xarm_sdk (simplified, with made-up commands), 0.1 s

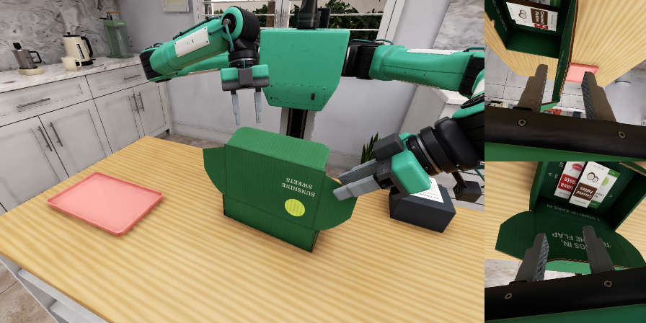R 595 -50 256, 26 20 -94, -40 91 8, 41. L 734 185 211, -10 -69 -71, 99 -15 0, 40. Base. Camera 1108 124 471, -79 -29 -53, -35 94 0
right.set_servo_cartesian([595.3, -50.2, 256.2, 175.2, 18.6, -157.7])
right.set_gripper_position(313)
left.set_servo_cartesian([734.3, 184.7, 211.5, -179.9, 44.6, 81.6])
left.set_gripper_position(307)
base.move(0.0, 0.0, 0.0)

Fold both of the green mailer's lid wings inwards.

right.set_servo_cartesian([599.6, -102.7, 261.8, 173.6, 21.5, -141.5])
left.set_servo_cartesian([736.6, 198.5, 218.7, -179.7, 43.0, 81.6])
base.move(0.0, 0.1, 0.0)
